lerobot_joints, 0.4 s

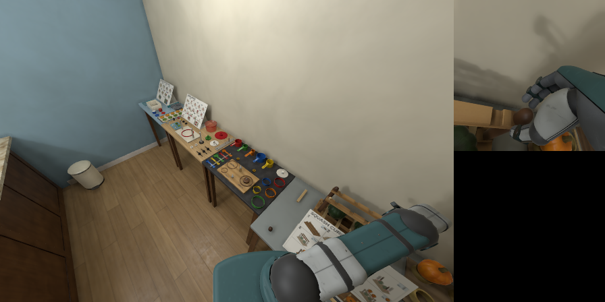R joints 76 76 48 19 4, 262 -741 232, 4 1 -100, 19 -98 0, 41, tips 15 19 125, 24 74 126, 7 75 126. Torso joints 936. Base. Camera 23 166 1033, 73 -6 -68, -8 -100 0
{"j1.pos": 76.1, "j2.pos": 75.7, "j3.pos": 48.1, "j4.pos": 19.4, "j5.pos": 3.6, "grip.pos": 42, "thumb_x.pos": 15.3, "thumb_y.pos": 19.0, "thumb_z.pos": 124.8, "index_x.pos": 23.6, "index_y.pos": 74.4, "index_z.pos": 125.5, "middle_x.pos": 6.7, "middle_y.pos": 74.6, "middle_z.pos": 125.7, "t1.pos": 935.8, "forward.pos": 0.0, "left.pos": 0.0, "turn_left.pos": 0.0}

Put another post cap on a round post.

{"j1.pos": 76.1, "j2.pos": 73.6, "j3.pos": 49.7, "j4.pos": 19.8, "j5.pos": 3.6, "grip.pos": 42, "thumb_x.pos": 15.4, "thumb_y.pos": 18.8, "thumb_z.pos": 124.9, "index_x.pos": 24.1, "index_y.pos": 75.3, "index_z.pos": 125.1, "middle_x.pos": 6.6, "middle_y.pos": 74.7, "middle_z.pos": 125.6, "t1.pos": 935.8, "forward.pos": 0.1, "left.pos": 0.0, "turn_left.pos": 0.0}
